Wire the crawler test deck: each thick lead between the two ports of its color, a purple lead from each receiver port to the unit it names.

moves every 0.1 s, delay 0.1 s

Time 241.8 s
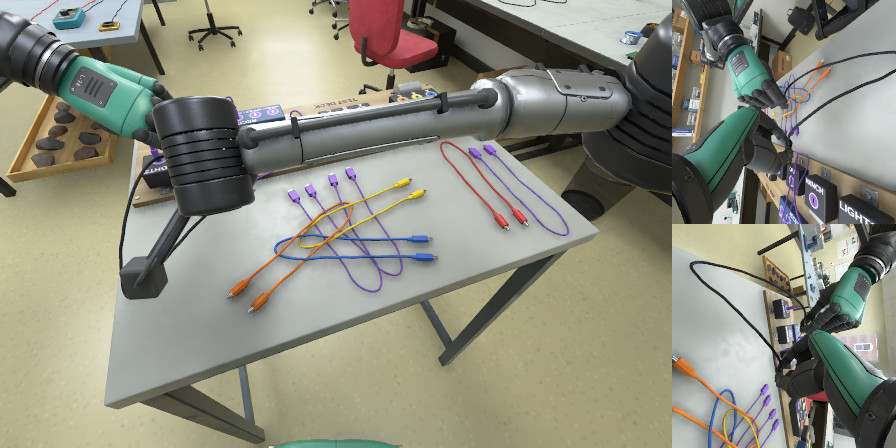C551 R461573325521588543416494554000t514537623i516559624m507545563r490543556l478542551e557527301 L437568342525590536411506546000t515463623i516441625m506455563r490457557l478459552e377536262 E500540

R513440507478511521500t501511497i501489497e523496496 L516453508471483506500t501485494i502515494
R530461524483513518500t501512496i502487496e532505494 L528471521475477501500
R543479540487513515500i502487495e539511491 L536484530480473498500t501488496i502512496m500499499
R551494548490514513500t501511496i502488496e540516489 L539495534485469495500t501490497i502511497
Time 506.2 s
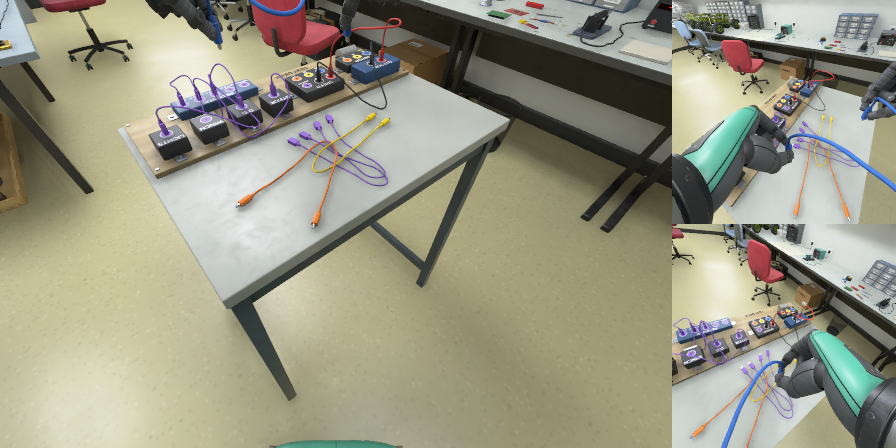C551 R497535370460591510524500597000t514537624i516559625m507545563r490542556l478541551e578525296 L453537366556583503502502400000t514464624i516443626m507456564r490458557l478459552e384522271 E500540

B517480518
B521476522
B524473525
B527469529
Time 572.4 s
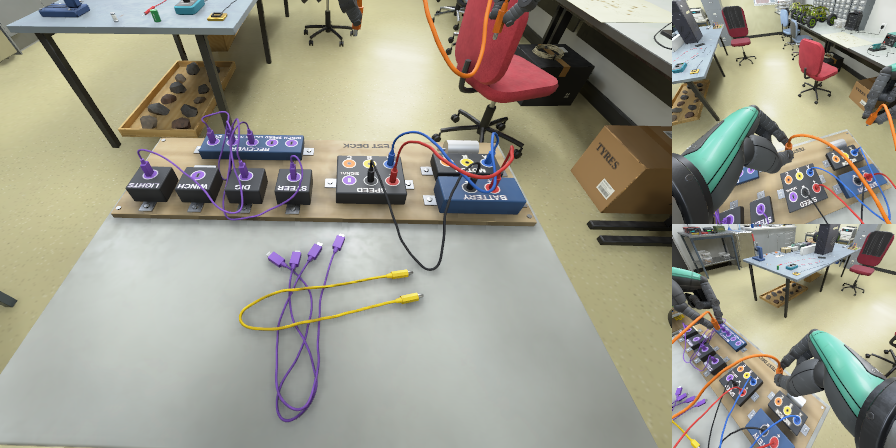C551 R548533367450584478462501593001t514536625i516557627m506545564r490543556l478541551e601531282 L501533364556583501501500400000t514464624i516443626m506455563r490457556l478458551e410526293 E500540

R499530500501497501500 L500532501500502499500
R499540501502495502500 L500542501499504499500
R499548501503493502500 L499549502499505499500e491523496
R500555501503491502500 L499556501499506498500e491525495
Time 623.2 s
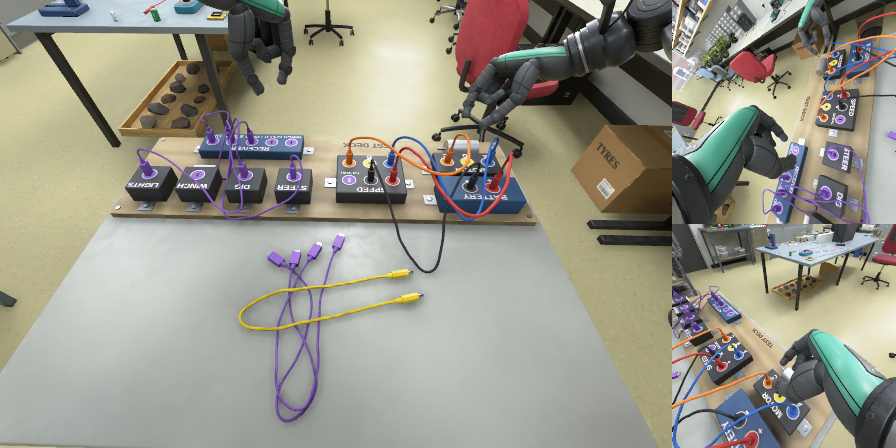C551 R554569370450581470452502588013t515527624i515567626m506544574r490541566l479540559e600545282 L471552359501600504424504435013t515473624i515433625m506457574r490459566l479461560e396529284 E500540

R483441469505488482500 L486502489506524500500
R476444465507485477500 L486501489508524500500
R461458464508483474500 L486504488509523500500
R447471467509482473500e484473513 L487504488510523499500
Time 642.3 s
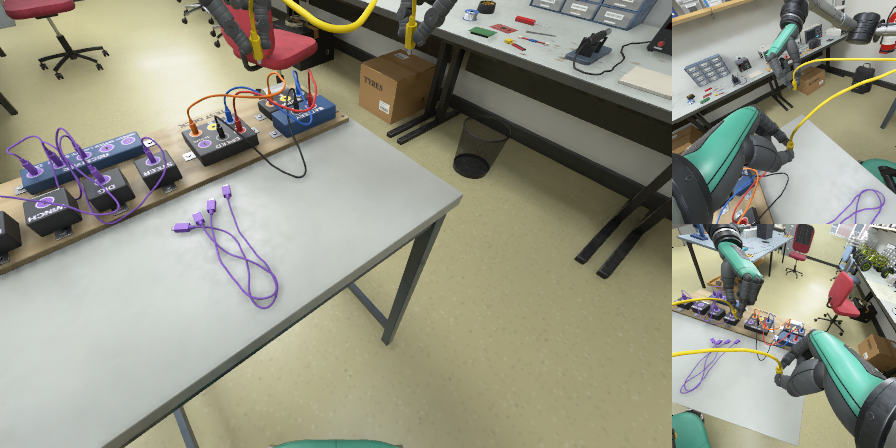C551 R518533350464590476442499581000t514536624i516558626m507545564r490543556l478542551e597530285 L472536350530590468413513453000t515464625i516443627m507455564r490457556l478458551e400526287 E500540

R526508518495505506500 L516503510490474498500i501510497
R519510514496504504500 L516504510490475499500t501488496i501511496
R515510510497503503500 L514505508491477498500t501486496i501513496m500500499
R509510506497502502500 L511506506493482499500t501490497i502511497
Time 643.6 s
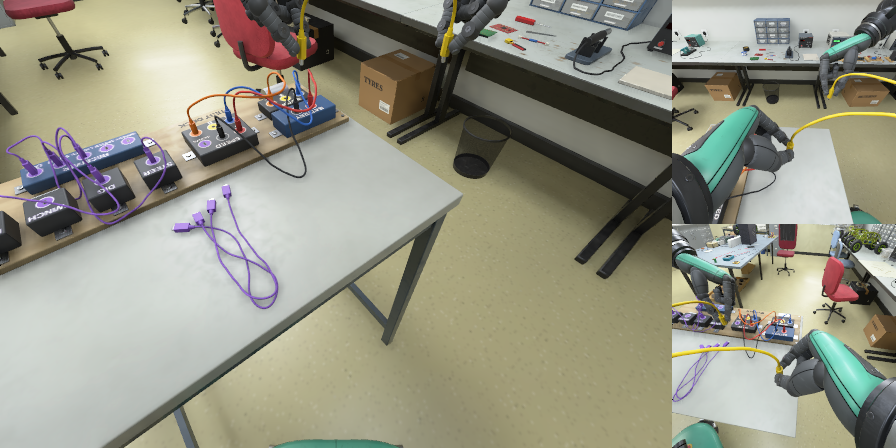C551 R531539360452583471450501586000t514536624i516558626m507545564r490543556l478542551e599535284 L483539357551581471450500413000t514464625i516443627m507456563r490457556l478458551e397524285 E500540

hold
L499500500
hold
Rt501509498l500500501
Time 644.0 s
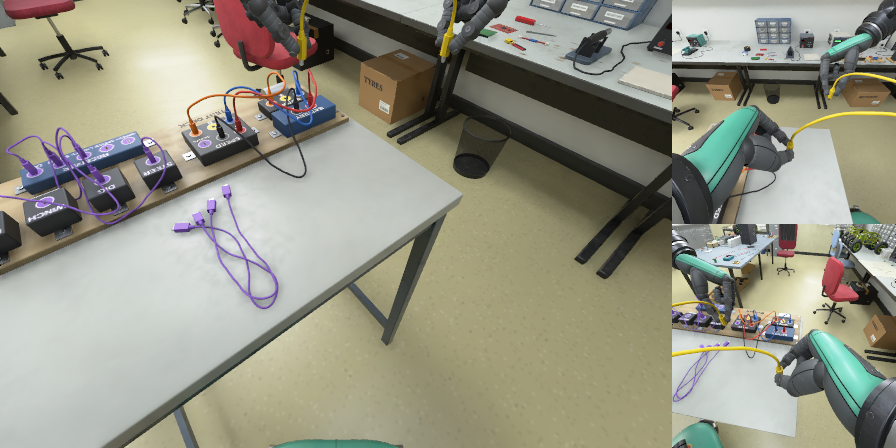C551 R530539360452583471450501586000t514536624i516558626m507545564r490543556l478542551e599535284 L483539357551581471451500413000t514464625i516443627m507456563r490457556l478458551e397524285 E500540

hold
B501499503
B505496510
B511492522
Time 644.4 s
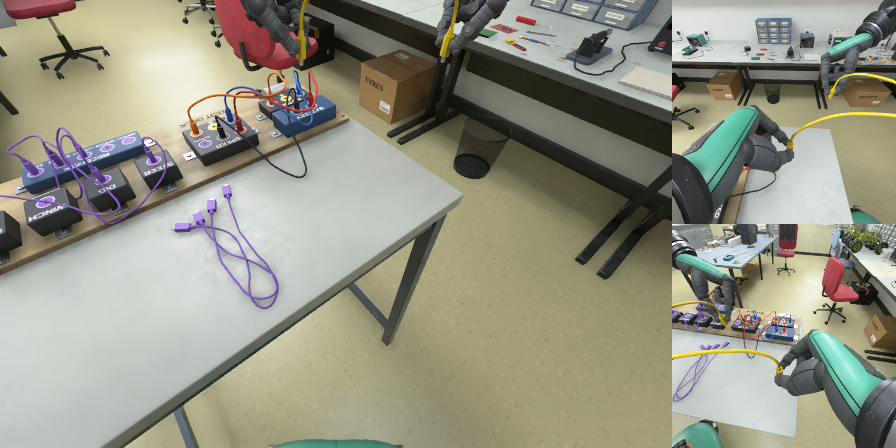C551 R530539360452583471450501586000t513536625i516558626m507545564r490543556l478542552e599535283 L482539357551581471451500413000t514464625i516443627m507456563r490457556l478458551e397524285 E500540

B517487535
B523483547
B528479557
B533477565
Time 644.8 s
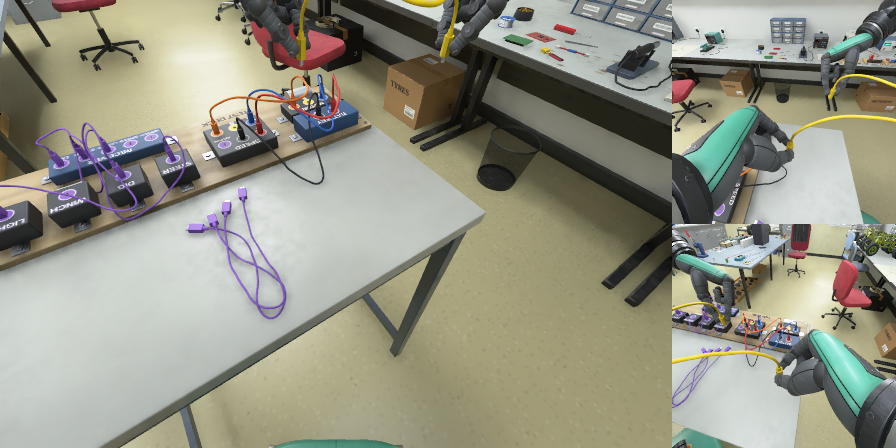C551 R530539360452583471450501586000t513536625i516558626m507545564r490543556l478542552e600535280 L482539357551581471451500413000t514464625i516443627m507456563r490457556l478458551e397524286 E500540

B536475572
B539473577
B540472580
B541472580
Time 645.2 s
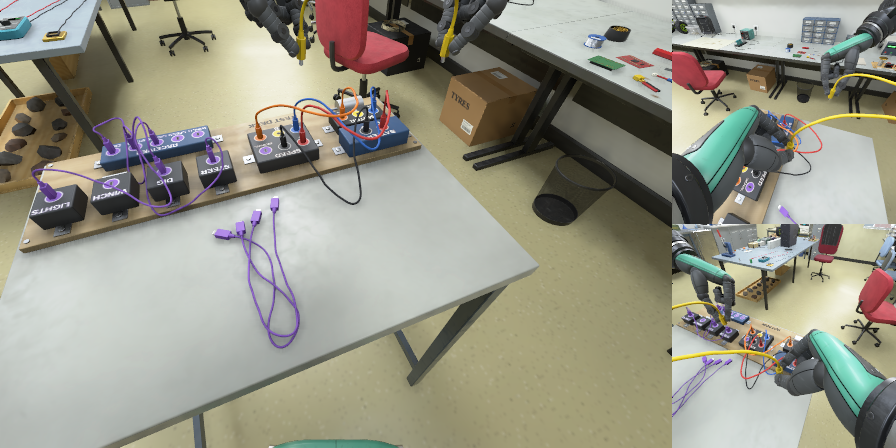C551 R530539360452583471450501586000t513536625i516558626m507545564r490543556l478542552e600535279 L482539357551581471451500413000t514464625i516443627m507456563r490457556l478458551e398524286 E500540

B540473579
B538474575
B535476570
B531478563
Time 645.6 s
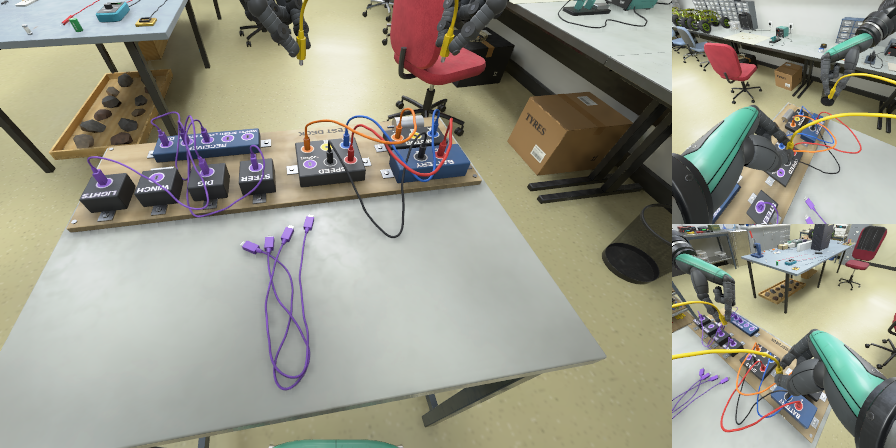C551 R530539360452583471450502586000t513536625i516558626m507545564r490543556l478542552e599535279 L482539357551581471451500413000t514464625i516443627m507456563r490457556l478458551e397524285 E500540

Lt502489496 B526481554
B521484544
B516488532
B510493520
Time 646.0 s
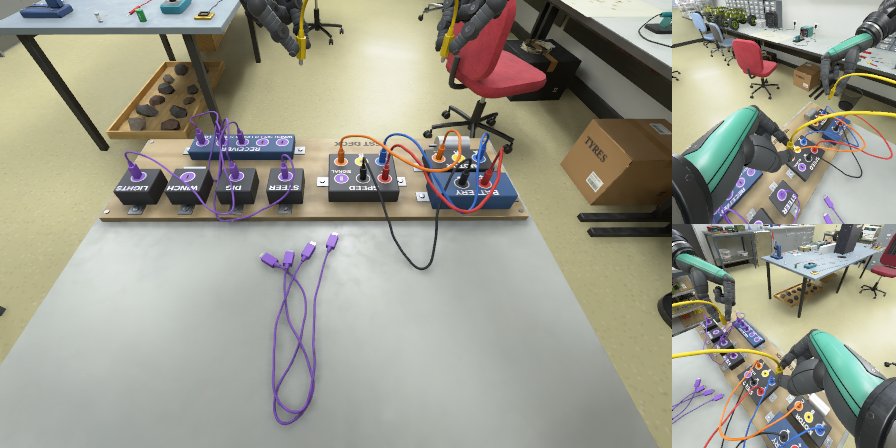C551 R530539360452583471450502586000t513536625i516558626m507545564r490543556l478542552e599535281 L482539357551581471451500413000t515463624i516443627m507456563r490457556l478458551e397524285 E500540

Rt501510497
hold
hold
hold
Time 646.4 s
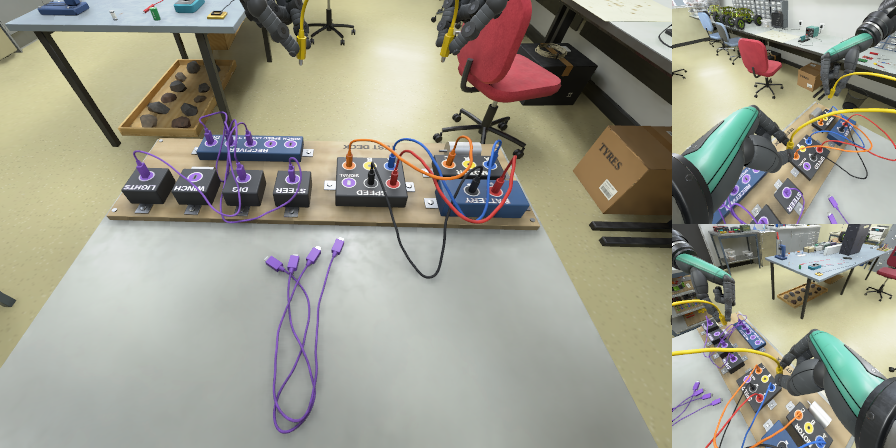C551 R531539360453583471450502586000t513536625i516558626m507545564r490543556l478542552e599535284 L482539357551581471451500413000t515463624i516443627m507456563r490457556l478458551e397524285 E500540

hold
R501501501
hold
hold
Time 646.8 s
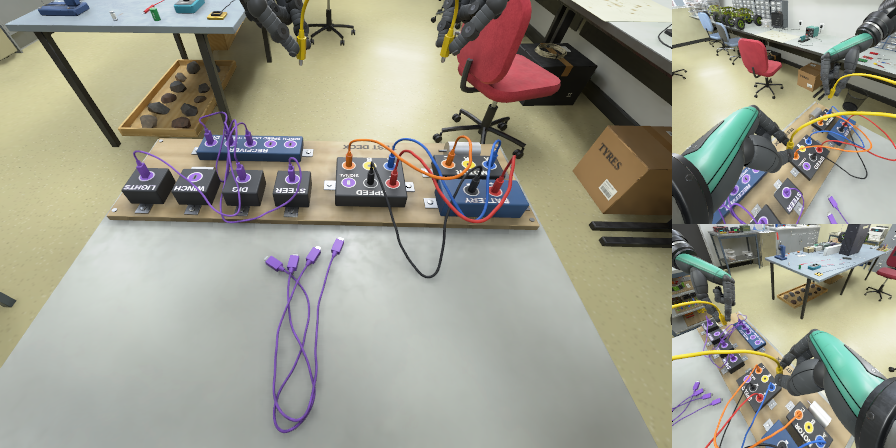C551 R531539360452583471450502586000t513536625i516558626m507545564r490543556l478542552e599535283 L482539357551581471451500413000t515463624i516443627m507456563r490457556l478458551e397524285 E500540

R503501500 L503501500
R507504502 L507504503
R511507505 L511507505500499500500
R513508506499501500500 L513508506500498499500
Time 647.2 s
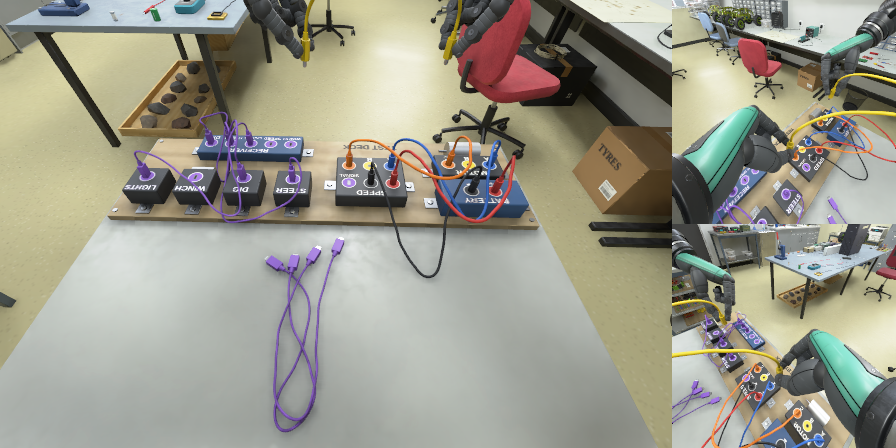C551 R532540360453583471450501586000t513536625i516558626m507545564r490543556l478542552e600535283 L484540358551581471451500413000t515463624i516443627m507456563r490457556l478458551e398525285 E500540

R516510506499502500500 L515509506500497498500
R518511507499502500500 L518511507500496498500
R522514508499503500500 L521513509501495498500
R524516510498503500500 L524515510501494497500
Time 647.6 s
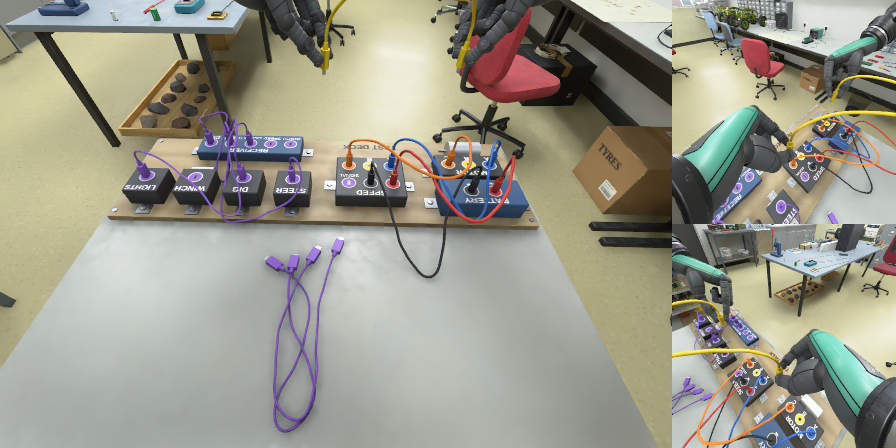C551 R539544363452583471451503587000t513536625i516558626m507545564r490543556l478542552e600537283 L491544360554580474455501411000t515463624i516443627m507456563r490457556l478458551e401526288 E500540

R528518511498504500500 L526517512500492496500
R529519512498505500500 L528519512500491496500e512503507
R529522511498505500500 L528522512500491496500e513503507
R526525510497505500500 L525525510501492496500t502488496i501513495e511505506
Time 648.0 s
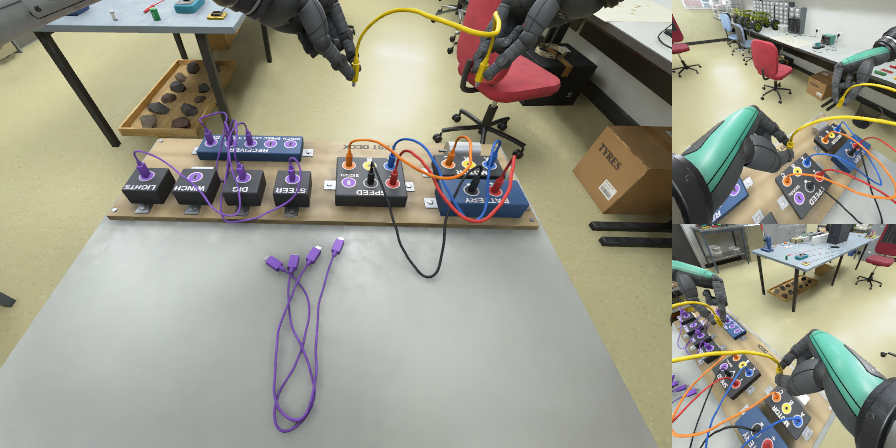C551 R550552368450582471457505590000t513536625i516558626m507545564r490543556l478542552e601538282 L501551365560577480464503407000t515463624i516443627m507456563r490457556l478458551e406528291 E500540

R518530506 L517530507501493496500t503486496i502515495e506509504
R509535503499502500500 L509535503501495497500t503484495i503516494m500499500
R503536500 L502536500t502486495i502514495
R500534498500501500500e505510493 L500534498t501490497i501511497
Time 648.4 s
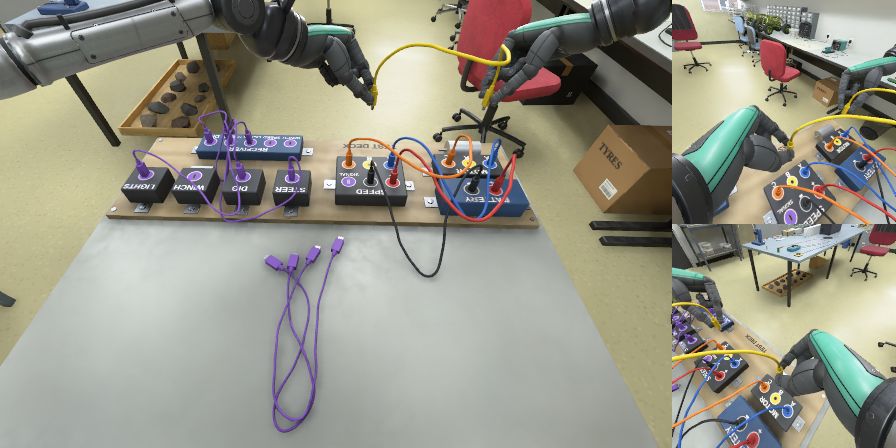C551 R556564370448581471461507592000t513536625i516558626m507545564r490543556l478542552e601542281 L508563368565575485472505404000t516463625i517443627m507455563r490457556l478458551e408531292 E500540

R500530495 L499530495
R500526491 L500526491
R500521488 L500521488
R500516487 L500516487
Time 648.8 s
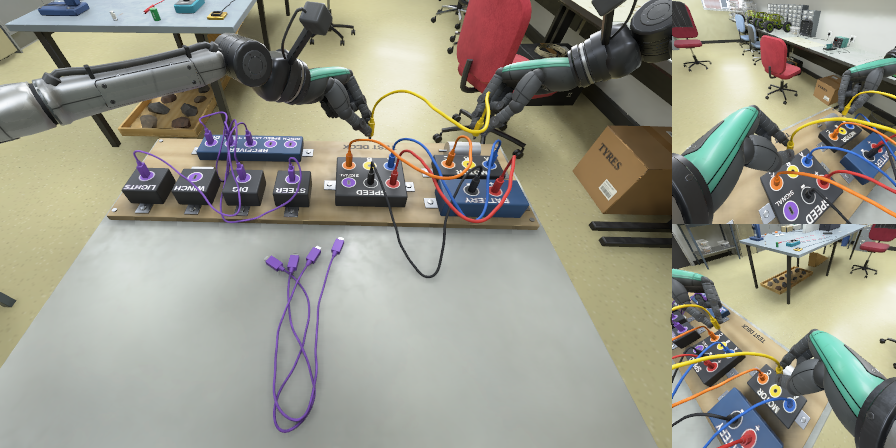C551 R556576368448581472461507592000t513536625i516558626m507545564r490543556l478542552e604547278 L508576366565575486472506404000t515464625i516443627m507455563r490457556l478458551e407536292 E500540

R500513489 L500513490
R500512493 L500512494t500490497i502513496m500501501
R499509497t503510497 L500510497
R500507500 L500507500
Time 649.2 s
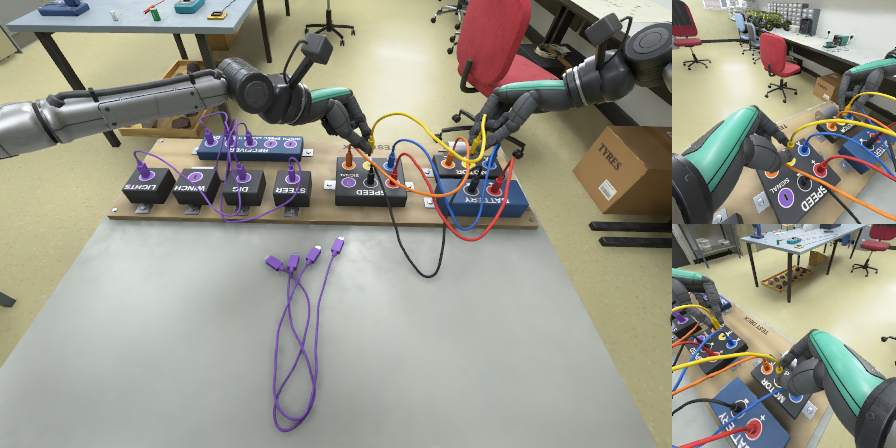C551 R556581365448581472461507592000t513536625i516558626m507545564r490543556l478542552e607549274 L508580362565575486472506404000t515464625i516443627m507455563r490457556l478458551e405538291 E500540

L499504500e501498501
L500502500
hold
R500500500
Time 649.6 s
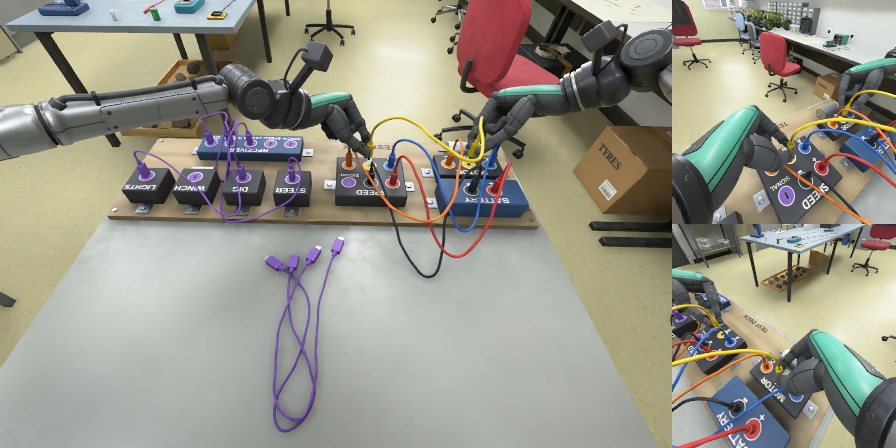C551 R556583365448581472461507592000t514536625i516558626m507545564r490543556l478542552e607550274 L508582362565575486472506404000t515464625i516444627m507456564r490457556l478458551e405538291 E500540

hold
hold
hold
hold
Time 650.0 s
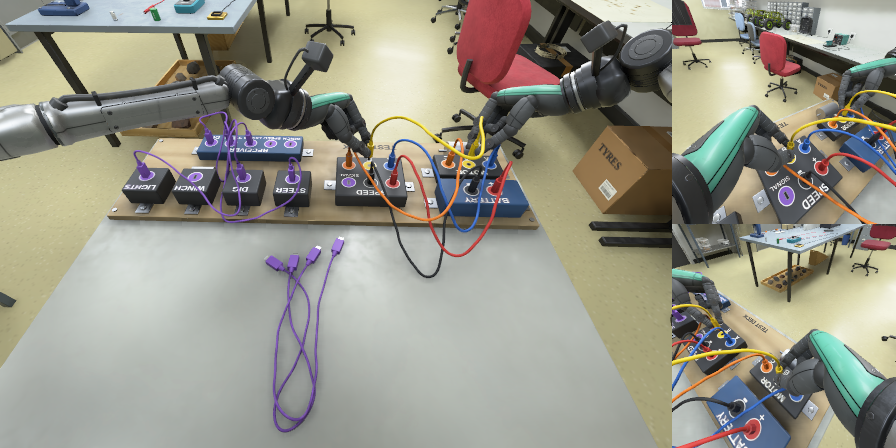C551 R556583365448581472461507592000t514536625i516558626m507545564r490543556l478542552e607550274 L508582362565575486472506404000t515464625i516444627m507456564r490457556l478458551e406538291 E500540

R501501499502500500500 L500502500
R501503499504500500500 L501504500
R502504498505500500500 L501505499501500499500
R502504499505500501500 L501505499
R501505499 L500506500t500488497i502513496
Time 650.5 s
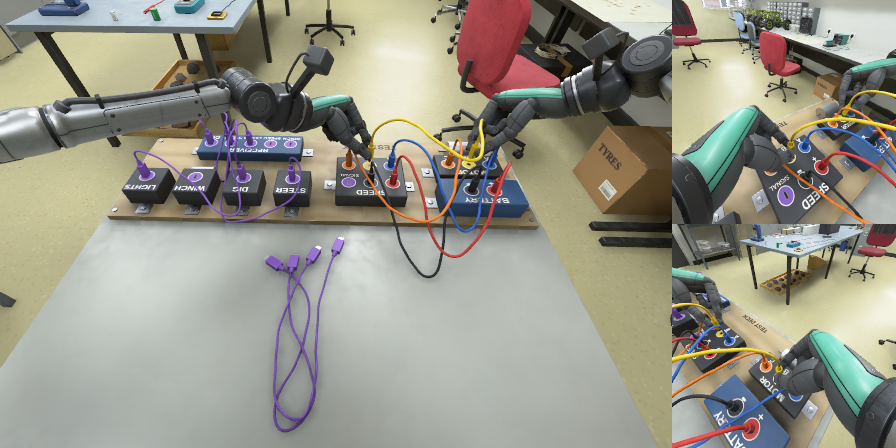C551 R556584364448582475461503592000t514536625i516558626m507545564r490543556l478542552e608550272 L508583362565574486472506404000t515464625i516444627m507456564r490457556l478458551e406539291 E500540

R500506500 L500505500t500489497m500499499
R500506500t501512496i502488496l501500500 L500505500t501487496i503514495
R501505501t501513495i502486495m500500499 L500505500t501485495i503516494
Rt502515495i503484495 Lt501483494i503518493
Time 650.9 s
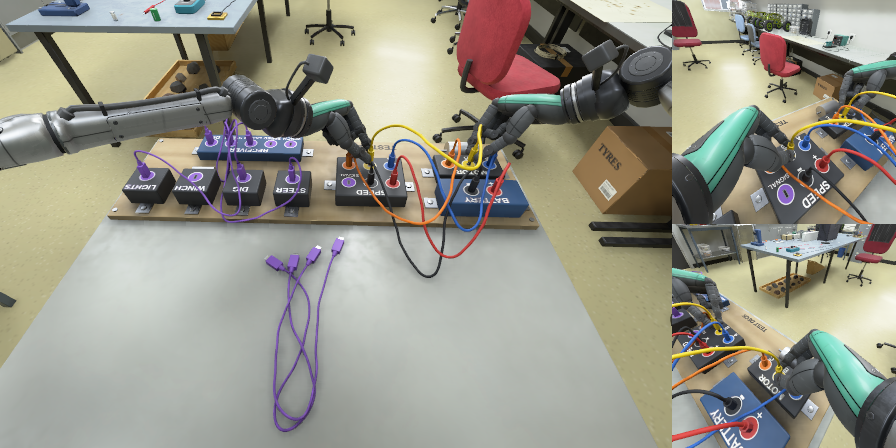C551 R557586364447582477461501592000t515536625i516558626m507545564r490543556l478542552e609551271 L508585362566574486472507404000t515465625i516445627m507455563r490457556l478458551e406540291 E500540

Rt501516494i503483493l500500499 Lt501481494i503519493
Rt501518494i503481493 Lt501479493i503521492
R500502500t501519493i503480492 Lt501479492i500522491
Li496520491
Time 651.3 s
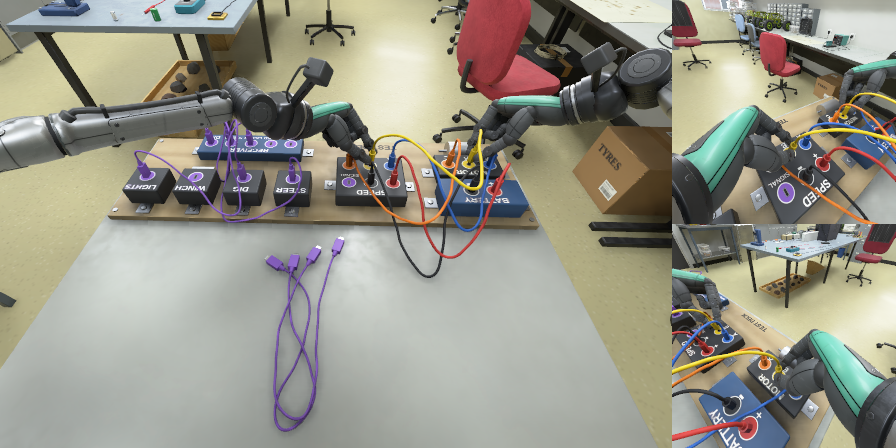C551 R557586364447582478461500592000t515536625i516557626m507545563r490543556l478542551e609552271 L508586362566574486472507404000t515464625i524446627m507455563r490457556l478458551e406540291 E500540

L500502501i500521491
hold
hold
L500502501t503482494i503517493
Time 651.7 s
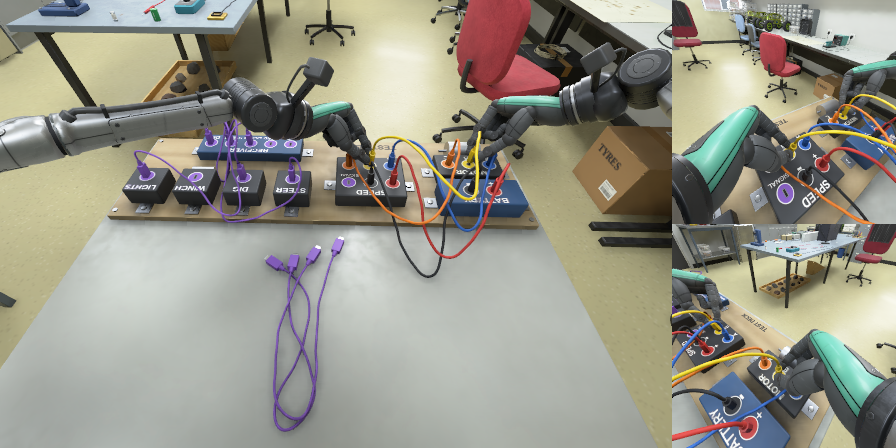C551 R557586364447582478461500592000t515537625i516557626m507545563r490543556l478542551e609552271 L508586362566574486473507404000t514463625i516447626m507455563r490457556l478458551e406540291 E500540

hold
Lt502484495i503514494
Lt502483494i502515493
Li503515493
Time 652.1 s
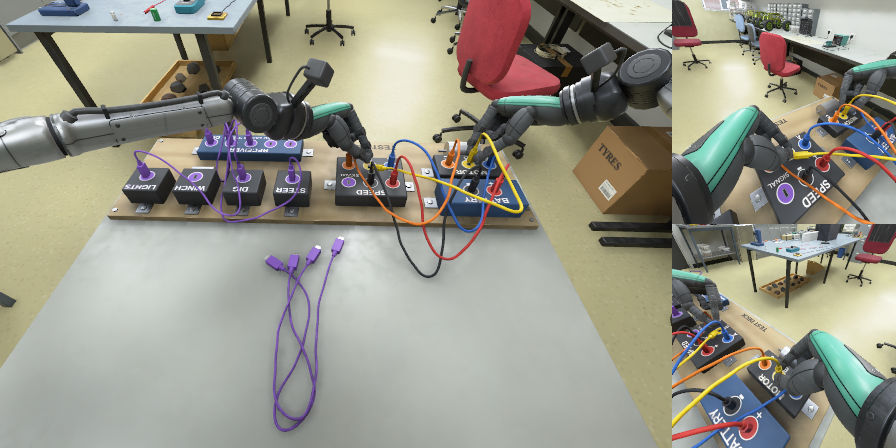C551 R557586364447582478461500592000t515537625i516557626m507545563r490543556l478542551e609552271 L508586362566574486472507404000t515460624i517451625m507455563r490457556l478458551e406540291 E500540

hold
hold
R501501500 L499499501
R501500500 L499496501t502490496i502508496m500501502r500501502l500501501
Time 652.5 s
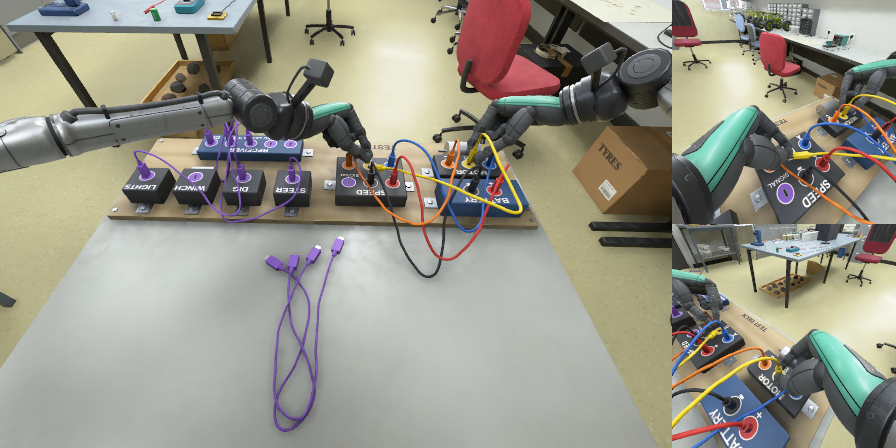C551 R557586364447582478461500592000t515537625i516557626m507545563r490543556l478542551e609552271 L508586362566574486472507404000t514460624i517451625m507455563r490457556l478458551e406540291 E500540

R500498500 L500492502500500499500t501503499i499494500m500502507r500501503l500501503
R500495500 L500489503t500512500i498484500m500501507r500502508l501503506
R500491500t502516494i503483493r500500499 L500485504t500513501i498485501m500500506r500502507l501502507
R501488500t502511497i502488496 L499483504t500512501m500500505
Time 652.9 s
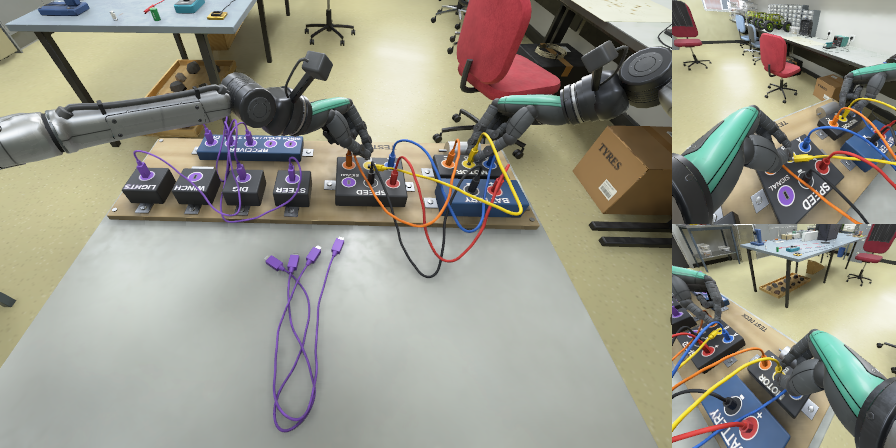C551 R557586364447582477461501592000t515537625i516557626m507545563r490543556l478542551e609551270 L508584362566574486473507404000t515463624i516445625m507456569r490458560l478460554e406539291 E500540

R500485500t501509497i501490497 L499481504t500505500
R500483500t501510497 L499480505500500501500t500501500r500500502
R499480501r500500501l501500501 L497479505500501503500t500499500
R500477501m500500501 L494479504500502504500
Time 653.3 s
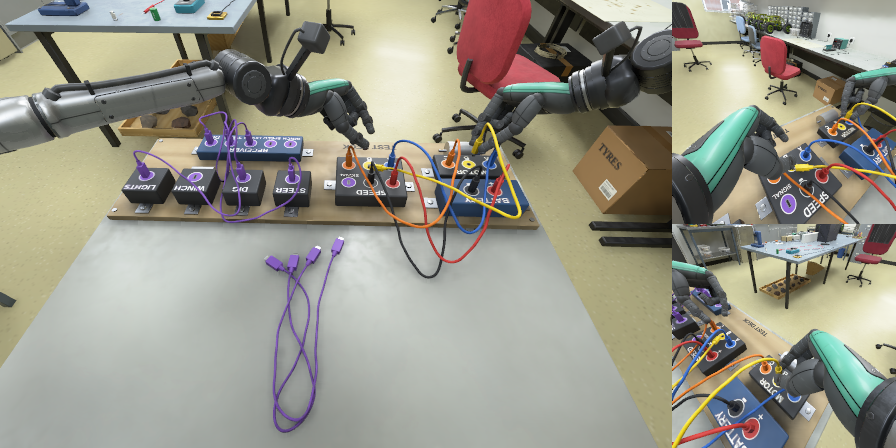C551 R557580364447582477461501592000t514536625i516557626m507545563r490543556l478542551e609550271 L507577364566574487473507404013t515474624i516434626m507456574r490460565l479461559e406537291 E500540

R499474500 L490480502501503505500e499486500
R498472500500501499500 L488481500501503507500
R496470499500503499500e502487500 L485481498502504509500
R495469498500504498500e503485499 L483482497502505511500
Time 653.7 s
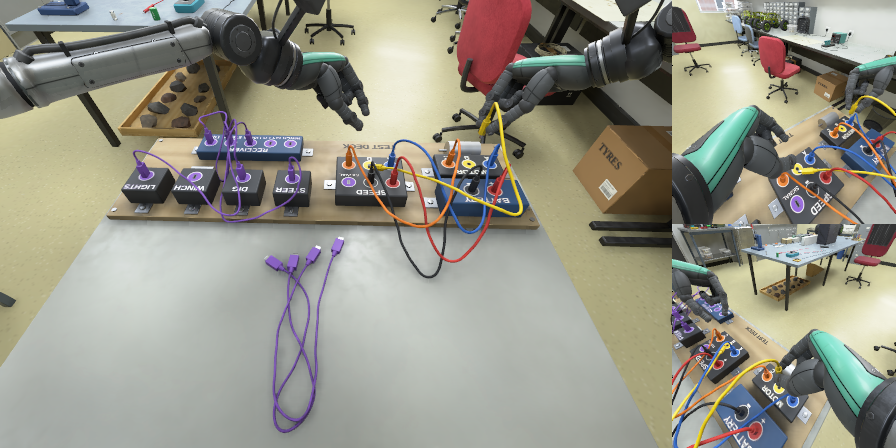C551 R556570364448582478462501592000t514536625i516557626m507545564r490543557l478542551e609547272 L504569365560579485469505405012t515473624i515434626m507456574r490460566l479461559e406532291 E500540

R493469497500505498500 L481484496501505511500
R491469496501506497500 L481487495501504510500
R490468496501508497500 L480488494501503508500
R490467495501509497500 L480490493501503507500
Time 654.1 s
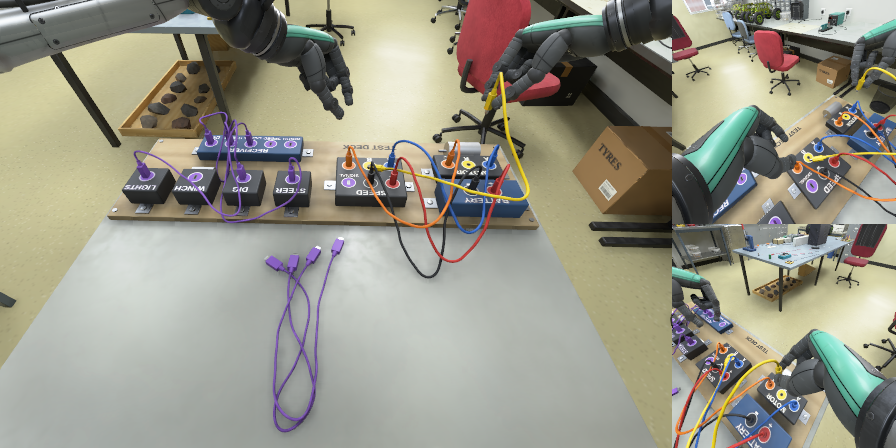C551 R554558364449584482468501595000t514536625i516557626m507545564r490543557l478542551e610542272 L496563364547587483463502407012t515473624i515434626m507456574r490460566l479461559e404527290 E500540

R489466495500509497500 L481493492501503505500
R489466495500509497500 L481496493500502504500
R488467495500508496500 L483498492
R488467494501508496500 L484499493500500501500
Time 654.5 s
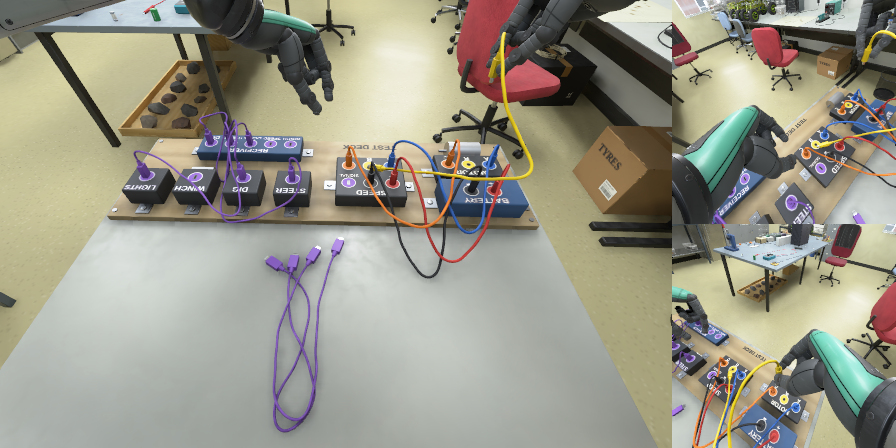C551 R550545362451586488480502598000t514536625i516557626m507545564r490543557l478542551e610537272 L488560361540590483459501409012t515473624i515434626m507456574r490460566l479461559e400525287 E500540

R488467493501508496500 L488500494
R488467493501508497500e495483506 L492500496
R487467493500508497500e494482506
R487467493500508497500e492481508
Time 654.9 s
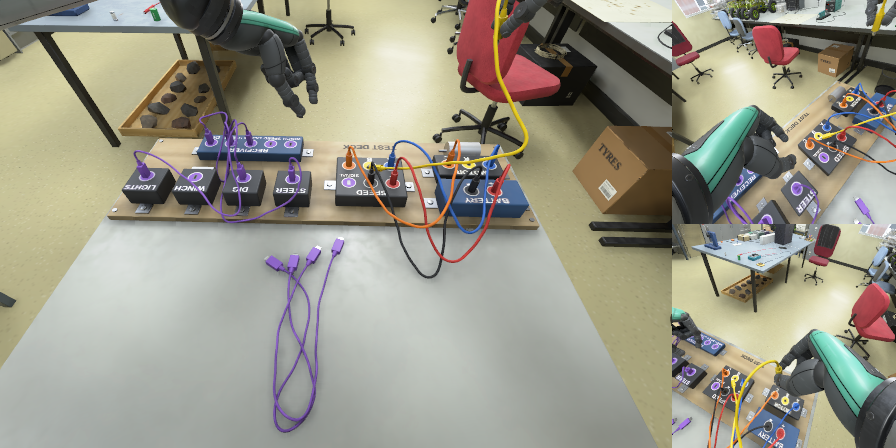C551 R545532360454589495492501600000t514536625i516557626m507545564r490543557l478542551e609531274 L483560359539590483459500409012t515473624i515434626m507456574r490460566l479461559e396526284 E500540

R487469493500507497500 L500499500
R488471493501507497500
R490474494501506498500
R492479495500505498500
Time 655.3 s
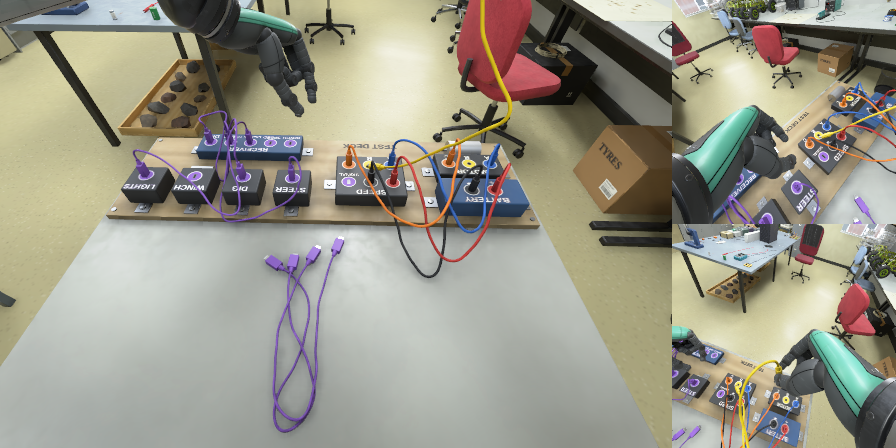C551 R541521358457591499501501600000t514536625i516557626m507545564r490543557l478542551e605524277 L483560358539590483459500409012t515473624i515434626m507456574r490460566l479461559e396525284 E500540

R495487497
R498495499
hold
L500500500
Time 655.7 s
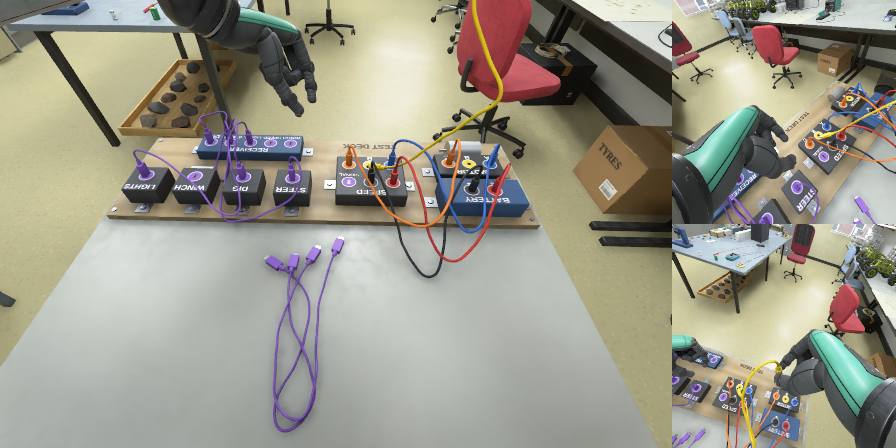C551 R538514356460592502507501600000t514536625i516557626m507545564r490543557l478542551e603521279 L483560359539590483459500409012t515473624i515434626m507456574r490460566l479461559e396525284 E500540

hold
hold
hold
R496497500
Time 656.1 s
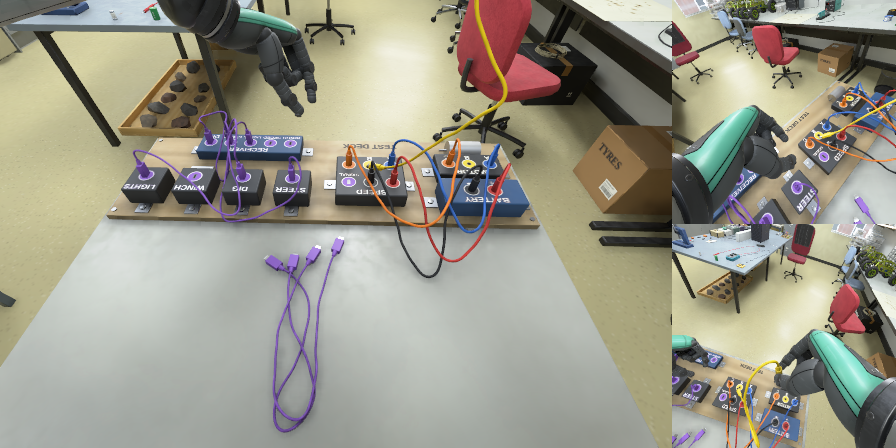C551 R538514356460592502507501600000t514536625i516557626m507545564r490543557l478542551e603521279 L483560359539590483459500409012t515473624i515434626m507456574r490460566l479461559e396526284 E500540

R492494501
R486489501501500500500
R483487502
R481485502
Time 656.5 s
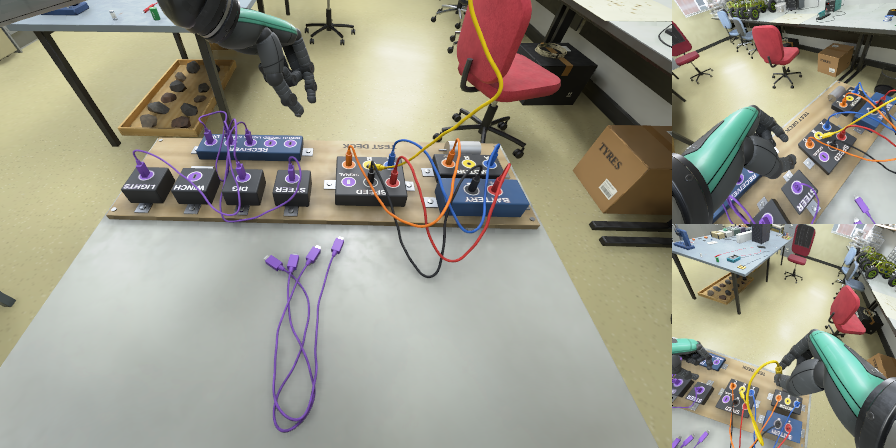C551 R535511357460591502507500600000t514536625i516557626m507545564r490543557l478542551e601519280 L483560359539590483459500409012t515473624i515434626m507456574r490460566l479461559e396525284 E500540

R481485502500501501500
R482485501
R484484500501501500500
R486483500501502499500
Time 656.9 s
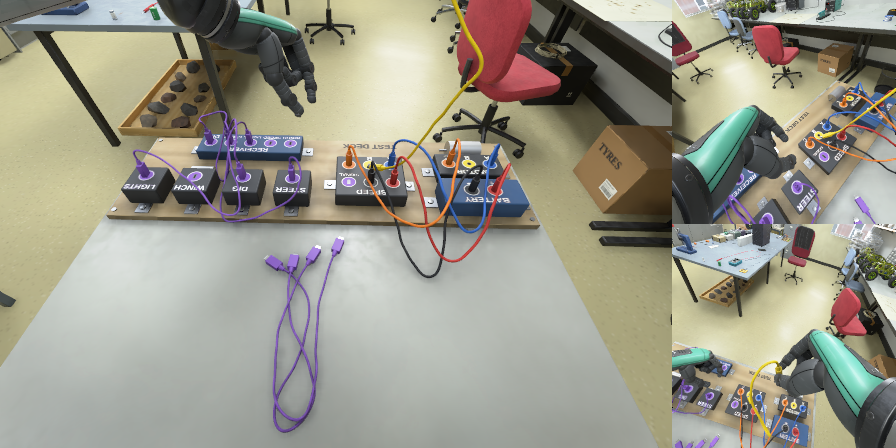C551 R527505357459591503507500600000t514536625i516557626m507545564r490543557l478542551e595516284 L483560359539590483459500409012t515473624i515434626m507456574r490460566l479461559e396525284 E500540

R487484499500503499500
R489483499500503500500e488486503
R490483499500503500500e489484501
R492483498500504499500e488484501
